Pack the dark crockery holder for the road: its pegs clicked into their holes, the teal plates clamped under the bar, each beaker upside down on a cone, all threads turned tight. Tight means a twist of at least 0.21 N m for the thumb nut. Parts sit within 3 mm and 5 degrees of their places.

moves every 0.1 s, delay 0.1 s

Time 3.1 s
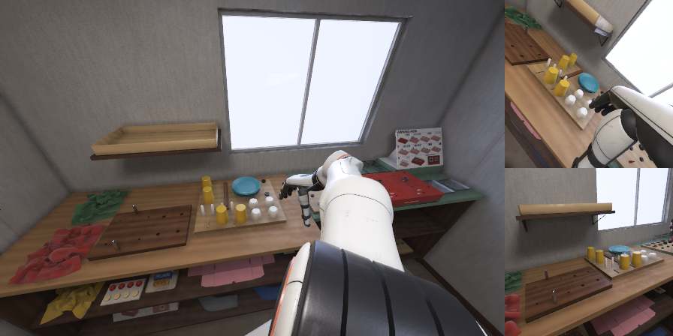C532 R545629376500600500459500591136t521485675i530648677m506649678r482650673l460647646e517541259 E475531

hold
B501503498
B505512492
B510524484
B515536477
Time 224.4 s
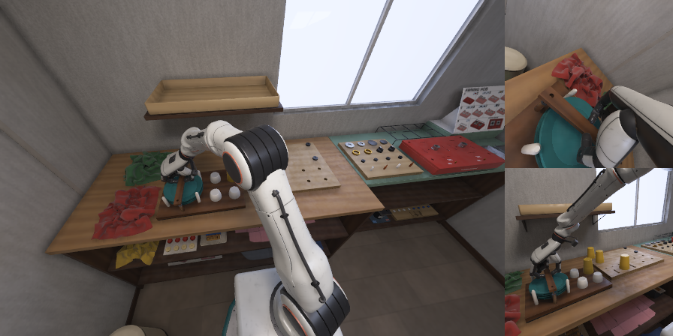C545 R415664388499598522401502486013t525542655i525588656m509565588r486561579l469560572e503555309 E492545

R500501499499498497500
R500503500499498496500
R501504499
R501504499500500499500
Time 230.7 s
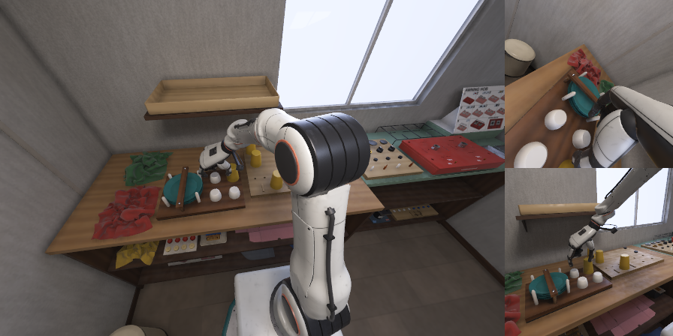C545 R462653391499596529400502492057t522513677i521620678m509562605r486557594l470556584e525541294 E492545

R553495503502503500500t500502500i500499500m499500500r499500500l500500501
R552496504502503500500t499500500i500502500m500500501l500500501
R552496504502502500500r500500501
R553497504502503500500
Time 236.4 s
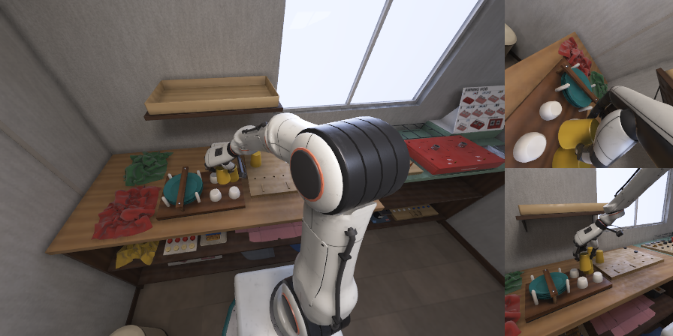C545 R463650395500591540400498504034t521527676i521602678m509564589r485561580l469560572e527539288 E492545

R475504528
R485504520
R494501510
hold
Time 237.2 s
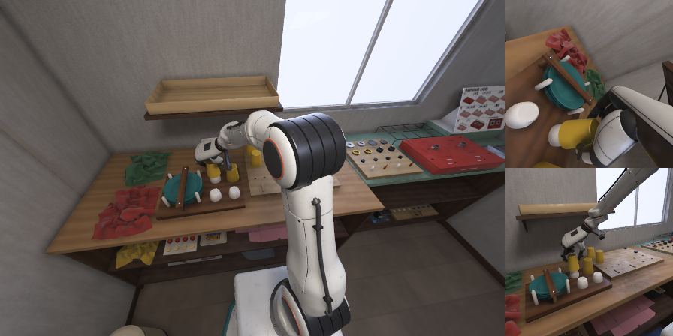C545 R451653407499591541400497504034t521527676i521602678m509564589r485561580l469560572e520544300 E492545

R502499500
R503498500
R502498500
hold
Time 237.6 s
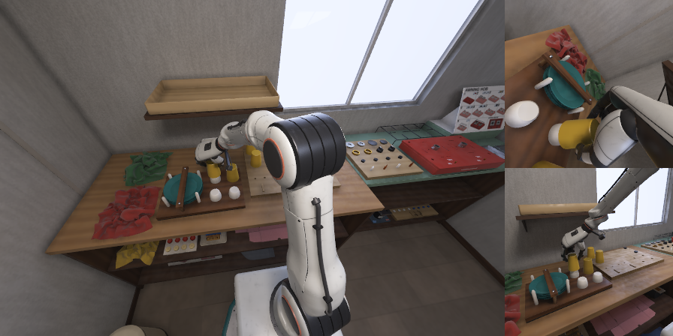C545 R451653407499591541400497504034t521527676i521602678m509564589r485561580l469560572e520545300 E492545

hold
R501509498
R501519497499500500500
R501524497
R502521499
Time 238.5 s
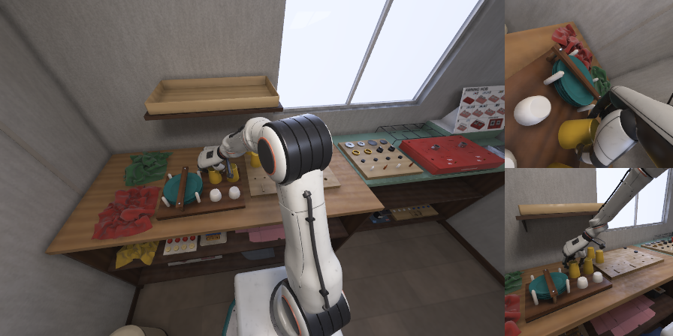C545 R451665407499592540400497504034t521527676i521602678m509564589r485561580l469560572e518548305 E492545

R501499499t499512498
hold
hold
hold
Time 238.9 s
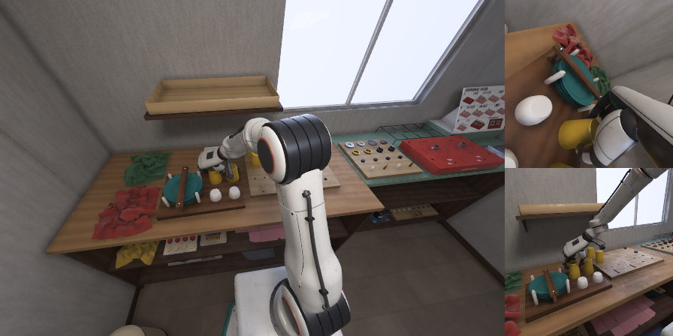C545 R451666407499592540400497504034t520527676i521602678m509564589r485561580l469560572e518548306 E492545

hold
R500499498
hold
hold
hold
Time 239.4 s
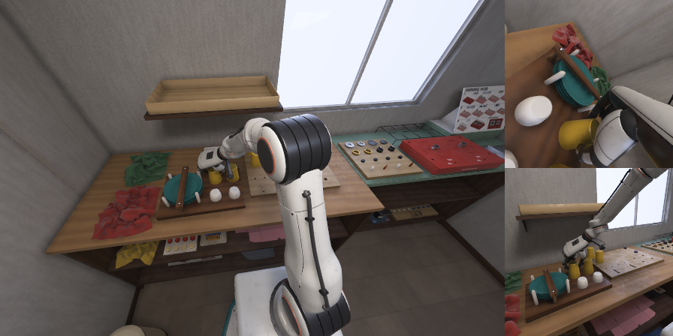C545 R451665407499592540400497504034t520527676i521602678m509564589r485561580l469560572e518548306 E492545

Rt501506500i501494499
R501498499t501500500i500499500
Rt500499500i500501500
R501495499t500499500i500502500
R501484499t499499500i500502500
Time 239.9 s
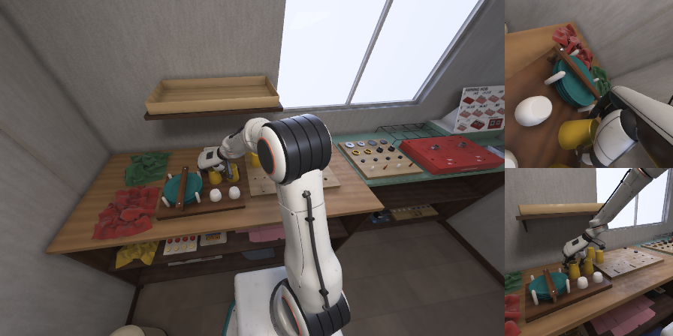C545 R451665407499592540400497504037t520525676i521603678m509564589r485561580l469560572e518547305 E492545

R502473500t500498500i500503500
R508467505501500500500t500492500i500510500m500499506r500497504l501497503
R515470511502500500500t501488500i500514500m500499508r501496505l500498504
R526474519503500500500t501491500m500499508r500497510l501497508
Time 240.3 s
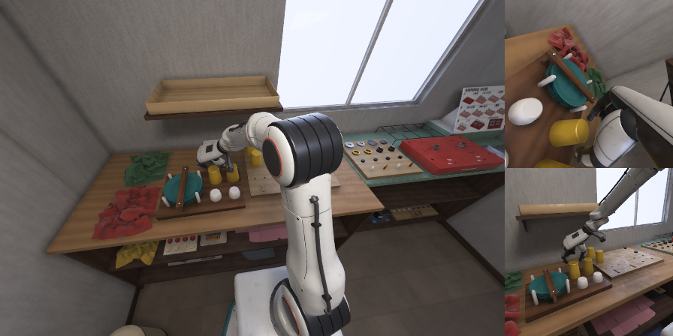C545 R453654409499591541400497504045t520520677i521610678m509563592r486559582l469558574e520545302 E492545

R536482524504500500500t501496500m500500508l500499505
R544488526505500500500m500499507r500499505
R548493525505500499500m500499506r500500503l501500502
R549497523504500499500r500500503l501500502
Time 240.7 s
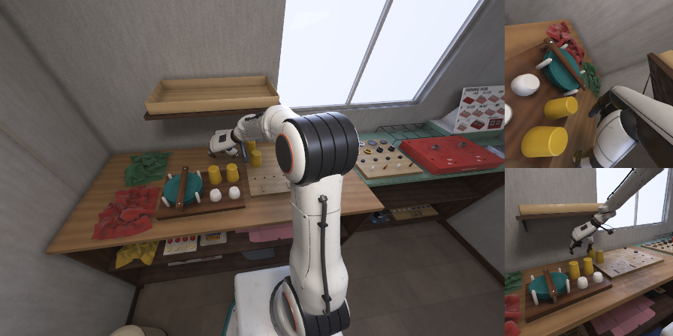C545 R469647419498588547400497503055t521514677i521618678m509562603r486557590l469556580e525544302 E492545

R549499522504501500500m500500502r500500503l501500502
R551501521504501500500r500500502l500500502
R549503520503500499500l500500502
R548506522503500499500
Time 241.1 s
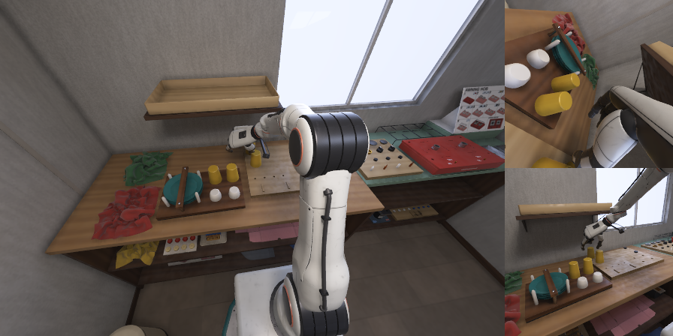C545 R490647429499585552400496503055t521514677i521618678m509562605r486557593l469556583e531546305 E492545

R545509523502501499500l501499501
R534511518502501499500
R522510512
R510506505
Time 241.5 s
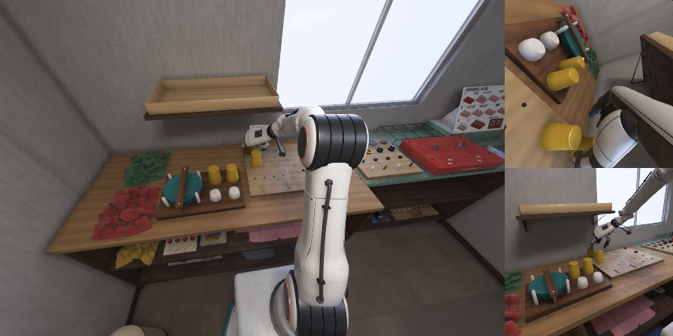C545 R507651437499584554400497503055t521514677i521618678m509562605r486557594l470555584e537550312 E492545

hold
hold
hold
hold
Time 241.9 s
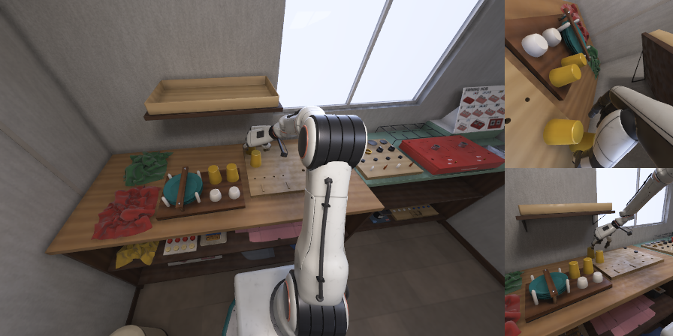C545 R509652438500584555400497504055t521514677i521618678m509562605r486557594l470555584e538551314 E492545

hold
R500513500t500505500i500496500
R500526500
R500532500t500505500i500495500
R500525499t500504500i500495500
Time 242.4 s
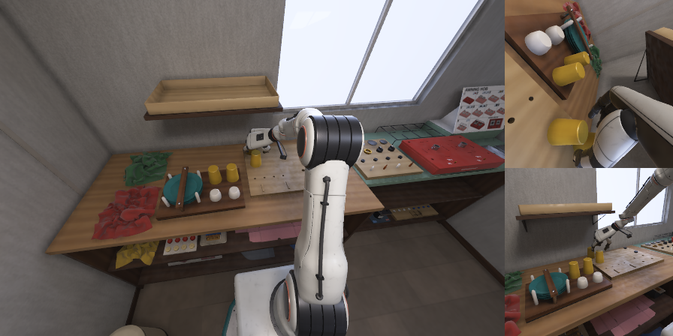C545 R508658439500584554400498504050t521517677i521616678m509562605r486557594l470555584e538553317 E492545

R500514498t500504500i500495500
Rt500504500i500495500
Rt500504500i500494500
Rt500504500i500494500
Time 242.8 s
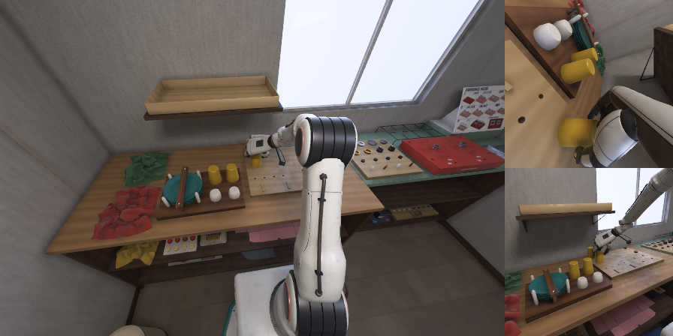C545 R508666438500584555400497504043t521522677i521610678m509562605r486557594l470555584e538555319 E492545

Rt500504500i500494500
Rt500504500i500494500
Rt500505500i500494500
Rt500502500i500496499
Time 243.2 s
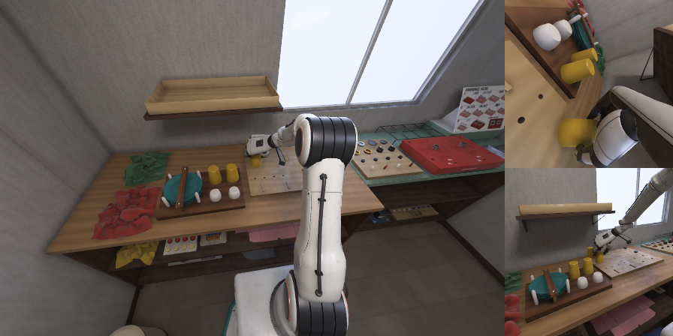C545 R508665438500584555400497504035t521526677i521603679m509562605r486557594l470555584e538555319 E492545

Rt501507499i501492498m500500497r500501497l500501498
Rt501512498i501488497m500499495r500500496l501501496
Rt501513498i501488498r500500496
Rt501514498i501487498m500500495r500500496l501501496
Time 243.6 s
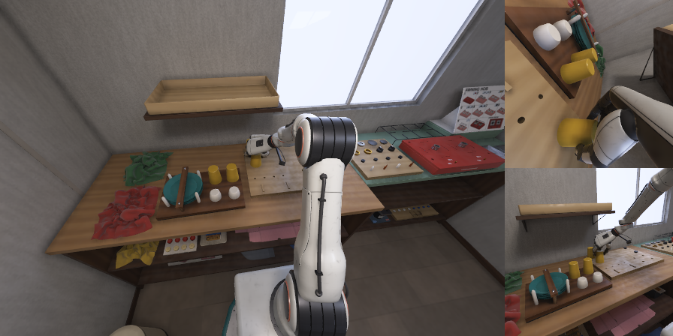C545 R508665438500584555400497504033t521527677i521601678m509561602r486557591l470556581e538555319 E492545

Rm500500495r500500496l501501497
R499493497r500501496l501501497
R496486492m500500496r500501496l500501497
R490484479500498500500m500500496r500501496l500501497
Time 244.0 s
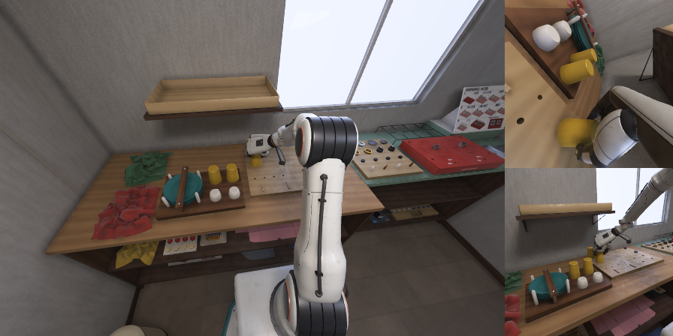C545 R508664438500584555400497504033t521527677i521601678m509561596r486557586l470557577e538554319 E492545

R484487465500496500500
R483486455500495500500m500501496r499501496l500501497
R484485450500494500500
R485485450500494500500
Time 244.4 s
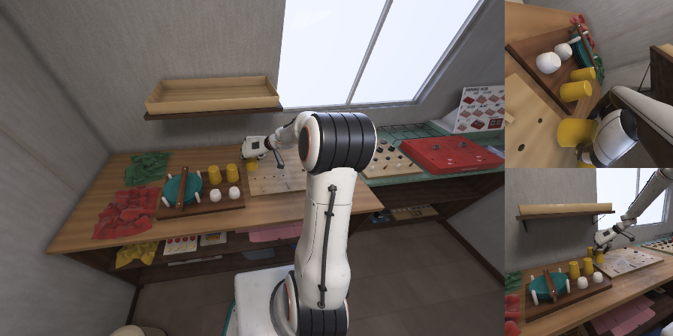C545 R501658423497583555400497498033t521527677i521601678m509562591r486558582l469559574e536547308 E492545

R484485449499493500500m500502498r500502499
R482486451499492500500
R478489453499492500500
R469492456498492500500r500502499l500500499
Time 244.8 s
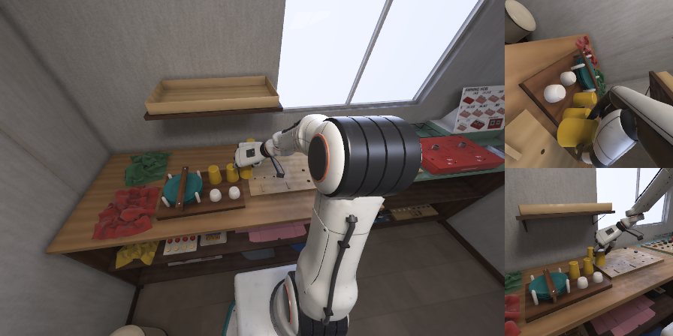C545 R493652401491583555401498488035t521527677i521601678m509564589r486560580l469559573e534539291 E492545

R463496462498493500500
R458501468499493500500
R455503472499493500500
R453504475499493501500
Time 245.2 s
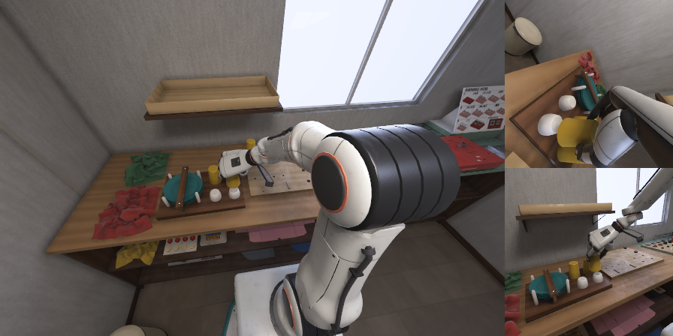C545 R476651386487583553402499478035t521527677i521601678m509564589r486562579l469559572e533537280 E492545

R454503478500494501500
R463504482500495501500
R474504488500496501500
R487502494
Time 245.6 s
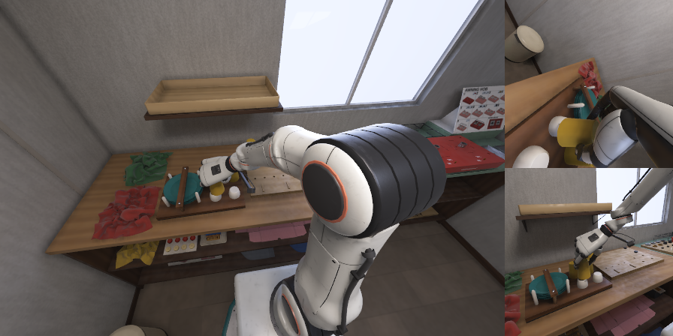C545 R458653378483584552404499471035t521527677i521601678m509564589r486562579l469559572e530537280 E492545

hold
hold
hold
hold
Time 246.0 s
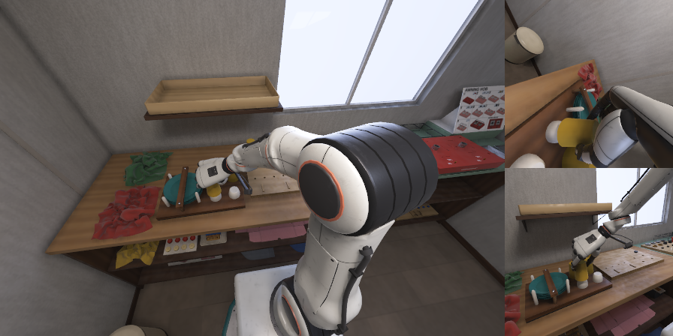C545 R456653377482583552405499469035t521527677i521601678m509564589r486562579l469559572e529537280 E492545

R501499500500500501500
R501505500
R502515500499499500500
R502521500
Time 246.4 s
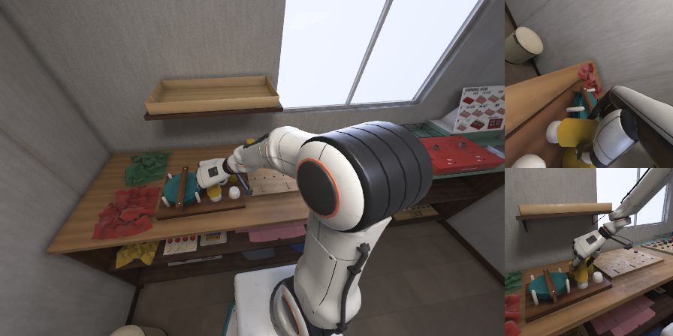C545 R456655377481584552405498469035t521527677i521601678m509564589r486562579l469559572e529537281 E492545

R501522500t499514498
R501518499
R501513499
R501507499
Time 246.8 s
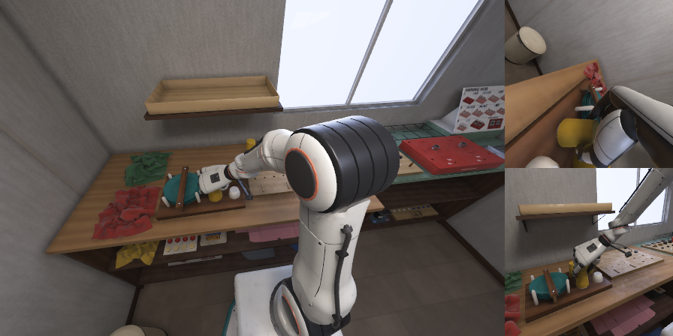C545 R456664377481584551405498469034t520527677i521601678m509564589r486562579l469559572e526539287 E492545

hold
hold
Rt501510499i501490499
Rt500503500i500497500
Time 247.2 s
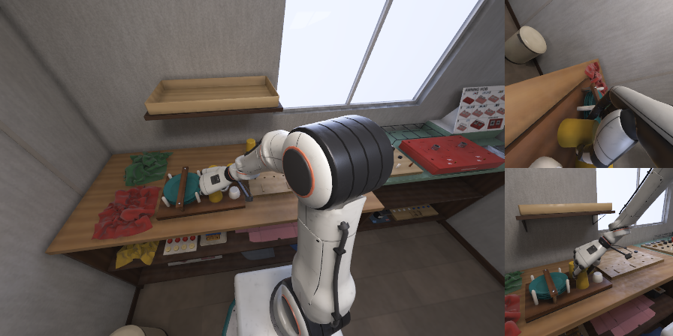C545 R456666377481584551405498469034t520527677i521601678m509564589r486562579l469559572e526539289 E492545

R501498500t500499500i500501500
R501496500t500499500
R501488500t500498500i500502500
R502480500t500498500i500502500
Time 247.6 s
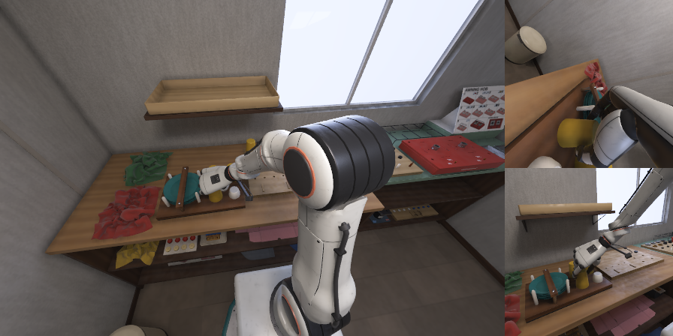C545 R456665377481584551405498469037t520525677i521603678m509564589r486562579l469559572e526539288 E492545

R504477506501500501500t500495500i500507500m500499503r500499502l500499502
R507477514502498502500t501490500i501512500m500499508r500500505
R514477527503496504500t501490500i500513500m500499508r500499506l500499506
R520477539504495505500t501494500i500508500m500500509r500495507l502496506
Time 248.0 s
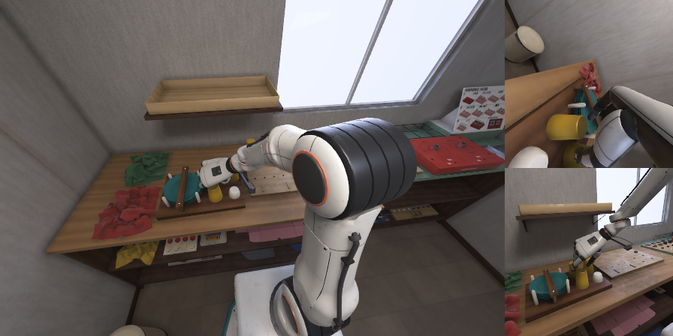C545 R458655381478582552406496466048t520518677i521613678m509563594r486561583l468558574e528538285 E492545

R525482546506495506500t501498500m499499508r500497508l501498508
R527488547507495506500m499499507
R530495547507495505500r500501504l500501504
R531500547507495505500m500500502r500500503
